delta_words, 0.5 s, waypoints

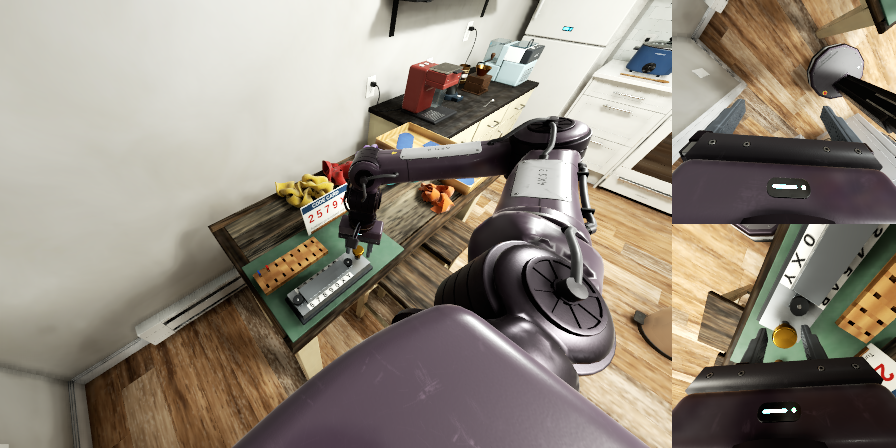R 67 576 412, 1 100 0, -97 1 24, 48. L -481 294 45, 0 100 0, 99 0 -11, 110. Base. Head -42 48. Camera 661, 0 74 67, 100 0 0

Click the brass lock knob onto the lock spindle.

R left 4 up 57 near 5 L away 1 tipaway 0 B500500500
